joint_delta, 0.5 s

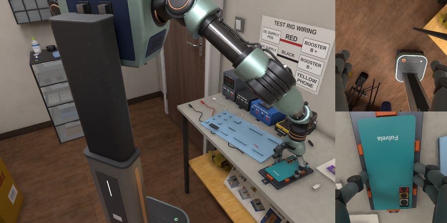R joints -30 55 69 70 -52 -74, 202 -612 33, -3 3 -100, 63 77 0, 74, tips 0 -47 146, 12 44 147, -12 44 147. L joints 27 11 87 11 -114 89, 540 306 251, 0 0 -100, 0 -100 0, 126, tips 0 75 145, 12 -74 147, -12 -74 147. Torso joints 905. Base. Camera -626 -538 775, 74 41 -54, 45 -89 -6

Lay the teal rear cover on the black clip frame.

R503497496498499498508t500497500i500505500m500504500 B500500500
